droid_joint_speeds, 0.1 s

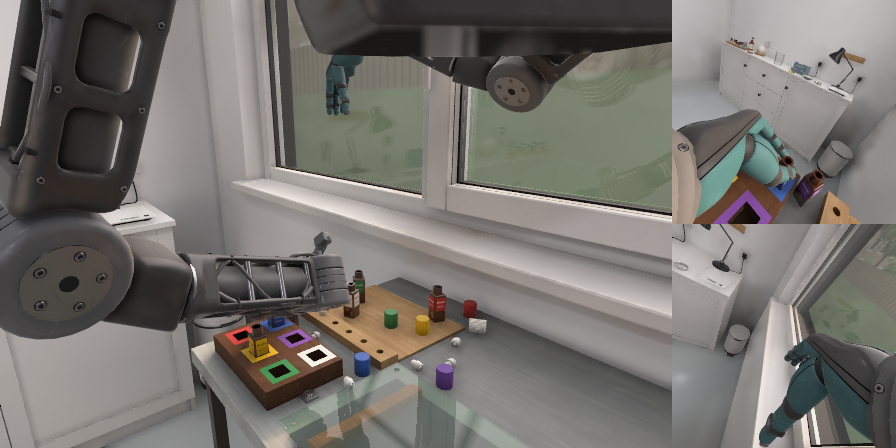R joints 58 8 -43 79 20 -90 39, 672 -44 421, 0 0 -100, 100 1 0, 96, tips 15 -12 123, 21 106 124, 4 106 125, -13 107 122. L joints -2 27 -56 95 -51 -74 167, 424 162 78, 75 -23 -61, -30 -95 -1, 5, tips 16 -33 125, 16 -61 125, 7 -44 65, -10 -42 58. Torso joints 492. Camera -325 234 432, 93 -25 -27, -26 -96 -3

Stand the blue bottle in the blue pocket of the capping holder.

[0.00, 0.00, 0.00, 0.00, 0.00, 0.00, 0.00, 0.00, 0.000, 0.000, 0.000, 0.000, 0.000, 0.000, 0.000, 0.000, 0.000, 0.000, 0.000, 0.000, -0.01, 0.01, 0.01, 0.05, 0.01, -0.02, -0.03, 0.89, -0.001, 0.027, 0.000, -0.001, -0.022, 0.000, 0.000, 0.000, 0.000, 0.000, 0.000, 0.000, 0.000]
